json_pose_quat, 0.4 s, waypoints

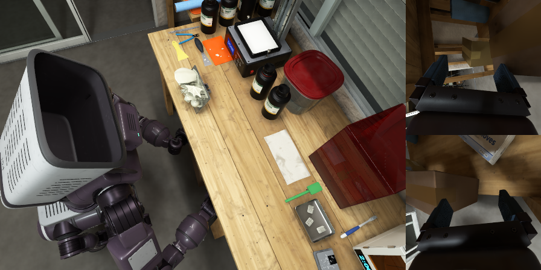R 652 -210 483, 48 43 -76, 15 -90 -41, 94. L 641 173 550, 73 58 -35, -28 -22 -94, 94. Camera 415 -428 1898, 18 36 -91, 93 -36 5
{"right": {"position": [0.652, -0.210, 0.483], "rotation": [0.224, -0.939, -0.015, -0.261], "gripper": 0.094}, "left": {"position": [0.641, 0.173, 0.550], "rotation": [0.513, -0.740, 0.359, -0.246], "gripper": 0.094}}

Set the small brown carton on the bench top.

{"right": {"position": [0.656, -0.204, 0.477]}, "left": {"position": [0.636, 0.265, 0.546], "rotation": [0.513, -0.740, 0.361, -0.243]}}
